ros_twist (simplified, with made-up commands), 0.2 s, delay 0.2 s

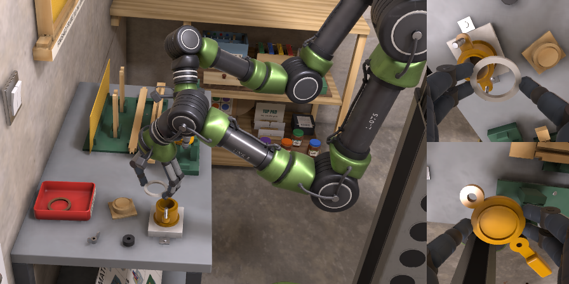R 505 31 127, 0 0 -100, 37 -93 0, 52, tips 0 -35 146, 12 34 146, -12 33 146. L 528 225 108, 1 0 -100, 95 -30 1, 46, tips 0 31 145, 12 -33 146, -12 -32 146. Base. Camera 301 1189 920, 9 -82 -57, -98 -16 8

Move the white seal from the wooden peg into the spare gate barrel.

right_twist: {linear: {x: 0.000, y: 0.000, z: 0.000}, angular: {x: 0.00, y: 0.00, z: 0.00}}
right_gripper: {position: 0.037}
right_thumb: {thumb_x: 0.000, thumb_y: 0.000, thumb_z: 0.000}
right_index: {index_x: 0.000, index_y: 0.000, index_z: 0.000}
right_middle: {middle_x: 0.000, middle_y: 0.000, middle_z: 0.000}
left_twist: {linear: {x: 0.000, y: 0.002, z: -0.043}, angular: {x: 0.00, y: 0.00, z: 0.00}}
left_gripper: {position: 0.032}
left_thumb: {thumb_x: 0.000, thumb_y: 0.000, thumb_z: 0.000}
left_index: {index_x: 0.000, index_y: 0.000, index_z: 0.000}
left_middle: {middle_x: 0.000, middle_y: 0.000, middle_z: 0.000}
cmd_vel: {linear: {x: 0.000, y: 0.000}, angular: {z: 0.00}}
